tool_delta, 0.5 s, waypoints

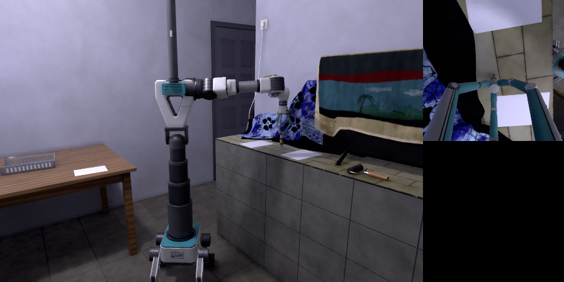R 505 406 1978, 0 100 0, -100 0 10, 18, tips 0 -14 199, 14 8 199, -13 8 199. Base. Camera 1403, 0 22 97, 100 2 0

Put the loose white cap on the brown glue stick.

R500500501500500500485t500515495i479489492m520488492 B500500500
